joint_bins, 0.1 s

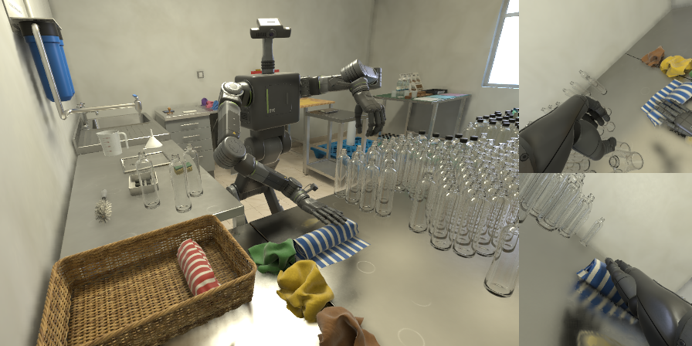R joints 55 31 -109 87 -27 -67 119, 532 -144 5, 56 -4 -83, 83 -1 56, 30, tips 55 104 75, 27 144 96, 4 153 102, -18 145 98, -40 123 85. L joints 98 23 -84 93 66 -78 59, 537 17 353, 0 0 -100, -98 22 0, 31, tips 15 -24 124, 21 -70 125, 4 -70 125, -13 -70 122, -28 -72 110. Torso joints 362. Base. Camera 1121 -832 604, -77 52 -38, 57 82 -4

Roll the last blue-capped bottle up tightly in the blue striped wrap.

127 127 128 126 127 128 129 80 128 128 128 128 128 128 128 128 128 128 128 128 128 128 128 128 128 128 128 128 128 128 82 128 128 128 128 128 128 128 128 128 128 128 128 128 128 128 128 128 128 128
